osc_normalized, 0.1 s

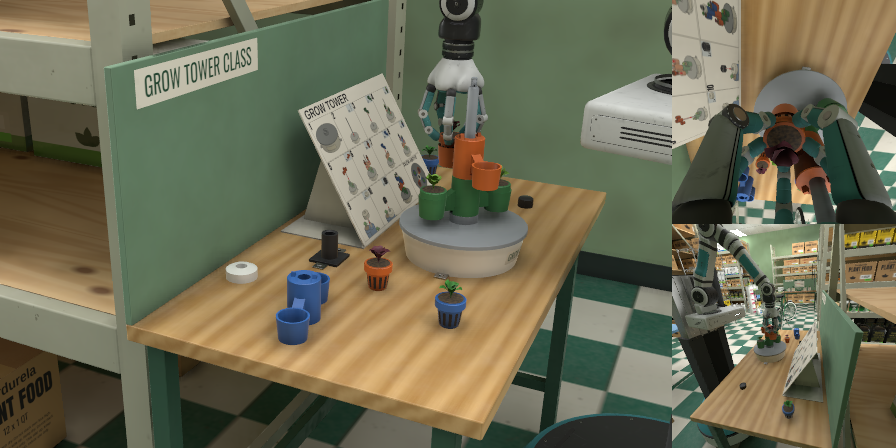R 455 129 227, 0 0 -100, -85 53 0, 45, tips 0 -29 146, 29 -9 146, 18 25 146, -18 25 146, -29 -9 146. Base. Camera -341 1500 655, 58 -73 -37, -78 -62 2

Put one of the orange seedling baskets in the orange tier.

[0.001, -0.003, -0.008, 0.000, 0.000, 0.000, 0.62, 0.000, 0.000, 0.000, 0.000, 0.000, 0.000, 0.000, 0.000, 0.000, 0.000, 0.000, 0.000, 0.000, 0.000, 0.000, 0.000, 0.000, 0.000]
